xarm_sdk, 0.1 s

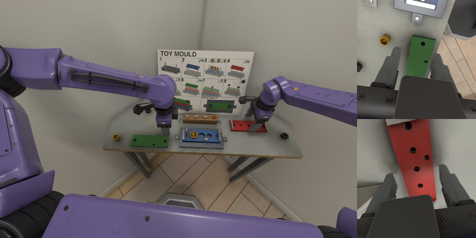R 516 -295 865, 0 0 -100, -100 -6 0, 71. L 410 85 929, 0 -1 -100, -100 -7 0, 50. Base. Camera 121 8 1422, 56 6 -83, 11 -99 0
right.set_servo_cartesian([516.2, -295.0, 865.5, 179.8, 0.2, -86.5])
right.set_gripper_position(641)
left.set_servo_cartesian([410.0, 85.4, 928.9, -179.8, -0.4, -86.3])
left.set_gripper_position(455)
base.move(0.0, 0.0, 0.0)

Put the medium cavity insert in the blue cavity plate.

right.set_servo_cartesian([516.3, -295.1, 865.2, 179.8, 0.2, -86.5])
left.set_servo_cartesian([401.9, 154.8, 915.8, -180.3, 0.2, -86.3])
left.set_gripper_position(428)
